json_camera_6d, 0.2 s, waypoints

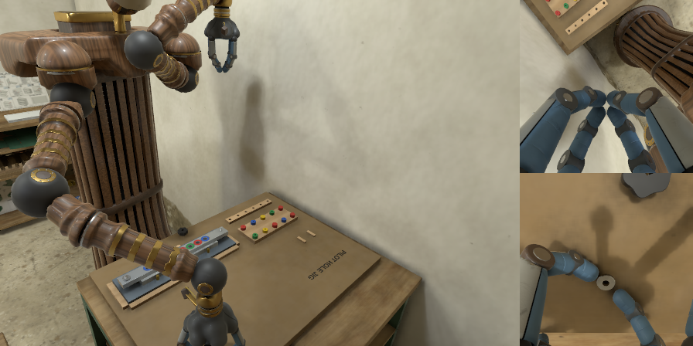R -126 483 883, -4 89 46, 100 5 1, 34, tips 0 -27 163, 146 0 157, 0 26 163, -146 0 158. L -147 -414 1308, -5 88 47, -57 36 -74, 10, tips 0 14 179, 14 0 178, 0 -15 179, -14 0 178. Base. Camera 867, 4 -89 -46
{"right": {"position": [-0.126, 0.483, 0.883], "rotation": [0.017, -0.461, 0.887, 0.999, 0.046, 0.005], "gripper": 0.034, "thumb": [0.000, -0.027, 0.163], "index": [0.146, 0.000, 0.157], "middle": [0.000, 0.026, 0.163], "ring": [-0.146, 0.000, 0.158]}, "left": {"position": [-0.147, -0.414, 1.308], "rotation": [0.822, 0.298, -0.486, -0.568, 0.360, -0.740], "gripper": 0.010, "thumb": [0.000, 0.014, 0.179], "index": [0.014, 0.000, 0.178], "middle": [0.000, -0.015, 0.179], "ring": [-0.014, 0.000, 0.178]}, "base": [0.000, 0.000, 0.000]}

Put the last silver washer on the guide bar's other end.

{"right": {"position": [-0.127, 0.484, 0.883], "rotation": [0.033, -0.462, 0.886, 0.998, 0.057, -0.007], "gripper": 0.034, "thumb": [0.000, -0.026, 0.163], "index": [0.146, 0.000, 0.157], "middle": [0.000, 0.025, 0.163], "ring": [-0.145, 0.000, 0.158]}, "left": {"position": [-0.148, -0.414, 1.308], "rotation": [0.822, 0.297, -0.486, -0.568, 0.359, -0.741], "gripper": 0.010, "thumb": [0.000, 0.014, 0.179], "index": [0.015, 0.000, 0.179], "middle": [0.000, -0.015, 0.179], "ring": [-0.015, 0.000, 0.179]}, "base": [0.000, 0.001, 0.001]}
